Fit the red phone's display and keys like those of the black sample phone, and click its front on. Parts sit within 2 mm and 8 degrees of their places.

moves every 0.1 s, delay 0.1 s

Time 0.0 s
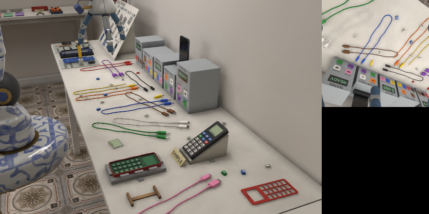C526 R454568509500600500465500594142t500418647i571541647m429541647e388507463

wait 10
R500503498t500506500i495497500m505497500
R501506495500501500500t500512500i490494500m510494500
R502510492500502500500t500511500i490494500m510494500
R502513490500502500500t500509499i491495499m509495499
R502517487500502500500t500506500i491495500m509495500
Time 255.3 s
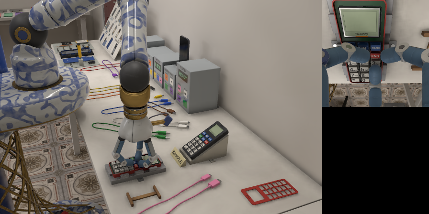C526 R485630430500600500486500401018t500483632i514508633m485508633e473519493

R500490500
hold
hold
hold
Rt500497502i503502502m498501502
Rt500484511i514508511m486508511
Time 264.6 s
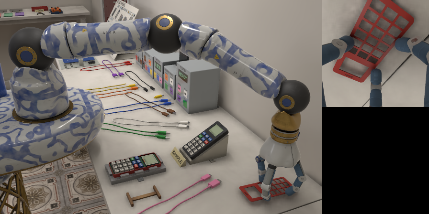C526 R571633408500600500535500406060t500460646i532520646m470518646e504546447

R479484506500474500500
R474486508500468501500
R472488509500466501500
R471489509500466501500e488470515
R470491509500466501500e487472513
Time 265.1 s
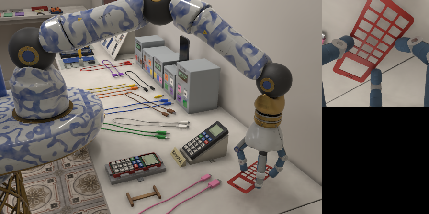C526 R560625412501600500573500432060t500460646i532520646m470518646e499530455

R470493509500466501500e486472508
R471494509500466502500
R470495509500465502500
R470496510500465501500
R470497510500466501500
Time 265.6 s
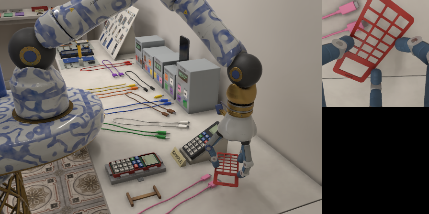C526 R545622416500600500599500487060t500460646i532520646m470518646e492515459

R470498510500466501500
R470499509500466501500
R470500509500466501500
R470500510500466501500e484482495
R470501510500466501500e484483495
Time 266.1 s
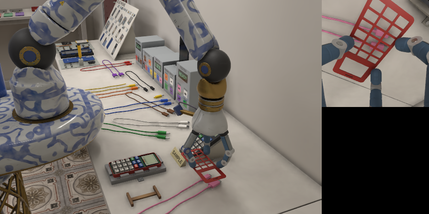C526 R529621421501600500588500547060t500460646i532520646m470518646e482502456

R470501510500466501500e484484493
R470502509500465501500e485485491
R470502509500466501500
R470503510500466501500
R470504510501466501500
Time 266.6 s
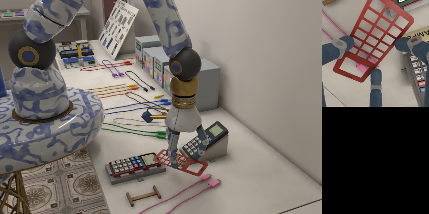C526 R513622426500600500544500590060t500460646i532520646m470518646e474493452

R470504510501466501500
R471505509500466501500
R472505509500468501500
R477505508500473501500
R482504506501479500500
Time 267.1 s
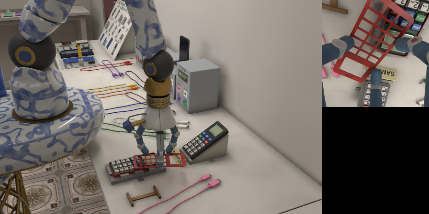C526 R498625431500600500484500599060t500460646i532520646m470518646e467488446

R487503504501486500500
R492501502500491500500
hold
R499500501
R500500500
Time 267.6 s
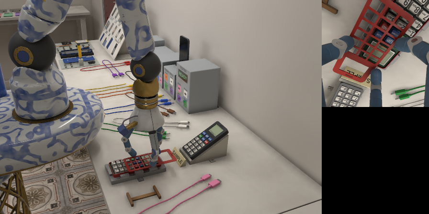C526 R492626433500600500461500592060t500460646i532520646m470518646e466487443

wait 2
B495505500
B486511500
B479517500
B480517500
B487512500
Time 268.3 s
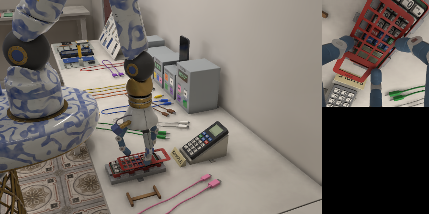C526 R486626435500600500461500592060t500460646i532520646m470518646e460487445

hold
hold
hold
hold
hold
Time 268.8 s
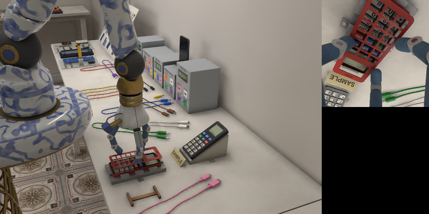C526 R482626437500600500461500592060t500460646i532520646m470518646e456487447

hold
R500503500
R499505500500499500500
R499506499
R499507499
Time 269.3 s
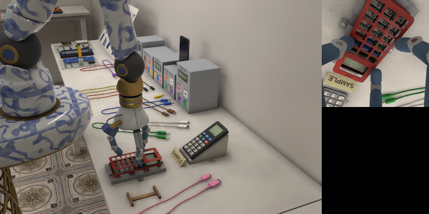C526 R481627437500600500460500592060t500460646i532520646m470518646e457488446

R499507500
R500506500500499500500
R499504500
R499503500
hold
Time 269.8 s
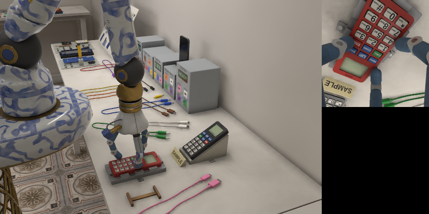C526 R481630436500600500460500591060t500460646i532520646m470518646e460490445

R500501500
hold
hold
hold
hold
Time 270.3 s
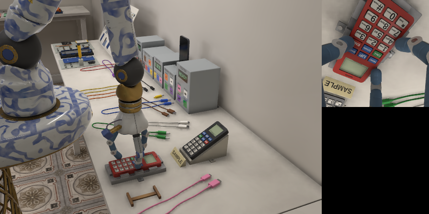C526 R481630436500600499460500591060t500460646i532520646m470519646e460490445

Rt500502500i500498500m498500500
Rt500497500i505501500m493503500
Rt500495501i508503501m490504501
Rt500494501i508503501m490504501
Rt500494501i507503501m495503501
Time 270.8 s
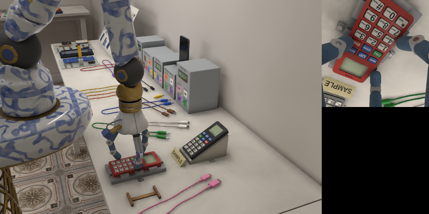C526 R481630436500600500460500591068t500458646i536522647m464521646e460490445

Rt500494500i503501500
Rt500494500i501500499
Rt500494501
Rt500495501i499500500
hold
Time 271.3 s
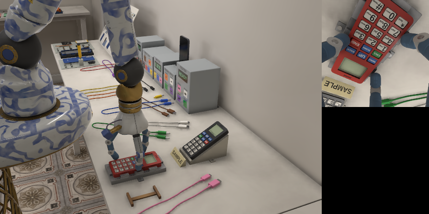C526 R481631436500600500460500591077t500452647i540523646m460523647e460490445

Rt500496500
Rt500504499i496497499m504497499
R500499500t500508499i492495499m508495499
R500494500
R500489500t500507499i493496499m507496499
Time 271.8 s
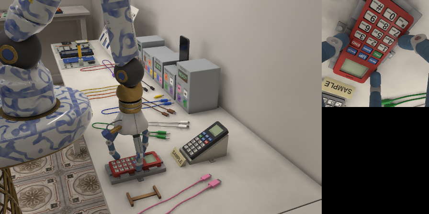C526 R481630436500600500460500591069t500454646i536521646m465520646e460490445

R500484500500501500500t500507499i494496499m506496499
R502484500500504500500t500506499i494497499m506496499
R505490500500509500500t500499501i502501501m498501501
R509497499500516500500t500503501i498499501m502499501
R513500499500523500500t500508501i494496501m506497501
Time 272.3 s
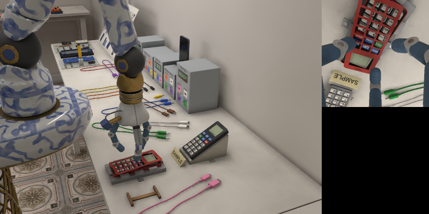C526 R482624436500600500468500595055t500461646i530517646m471517646e454486447

R514500499500526500500t500511501i491495501m509495501
R513500499500524500500t500512500i491494500m510494500
R509500499500518500500t500512500i490494500m510494500
Rt500513500i490494500m511494500
R501500500t500512500i491495500m504497500
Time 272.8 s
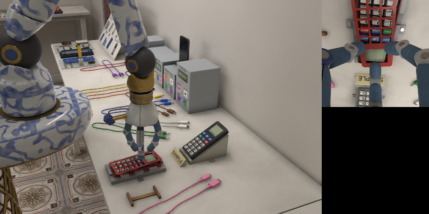C526 R488624436500600500506500600027t500477647i518510647m482510647e457488451

Rt500505500i495498500m505497500
R500500500500500500500t500501499i498499499m502499499
R499500499500502500500t500495500i504502500m499501500
R498499498500505500500t500483501i516509501m486509501
R498499496500509500500t500471501i526515501m474515501
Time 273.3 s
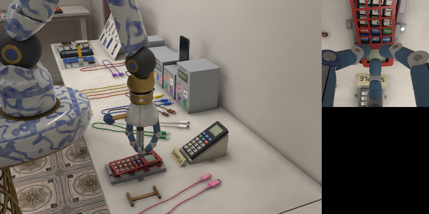C526 R488624436500600500508500600017t500482647i514508646m487508646e457488451

R497499496500512500500t500472500i526515500m473516500
R496499495500514500500m481511499
R496499494500515500500t500492499
R496499494500514500500
R497499495500512500500
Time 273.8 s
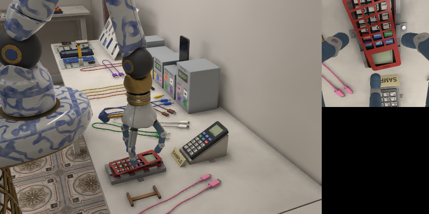C526 R487624433500600500529500596079t500452647i541524647m459524647e457488451

R498499496500510500500
R498499497500508500500
R498500498500506500500
R499500499499505500500
R499499499499504500500
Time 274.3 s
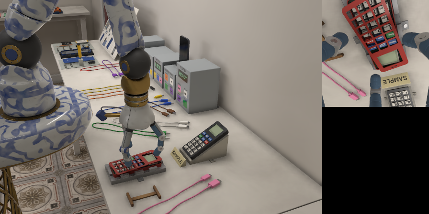C526 R485623432500600500545500589082t500451647i542524647m458525647e457488451

R499499499
R499500499500502500500
R500500499
hold
R500500500500501500500
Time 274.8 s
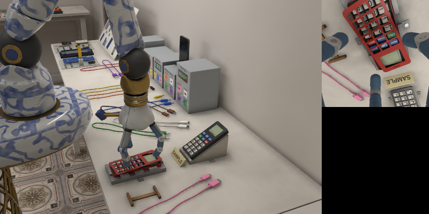C526 R485623431500600500549500587082t500451647i542524647m458525647e457488451

hold
hold
hold
R500508500t500497500i503502500m497501500
R500515500m497502500
R500515499t500497500
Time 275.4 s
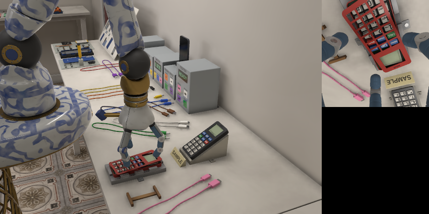C526 R485624431500600500550500587083t500451647i542525647m458525647e458488451

R500510500
R500506500m499500500
R500503500
R500501500
hold
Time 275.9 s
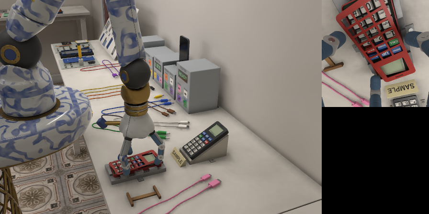C526 R485630431500600500550500587088t500448647i545526647m455526647e462491448

Rt500503500i498499500m502499500
Rt500508500i493496500m507496500
Rt500512500i490494500m510494500
Rt500512500i490494500m510494500
Rt500502500i497498500m503498500
Rt500506499i492495499m508496499
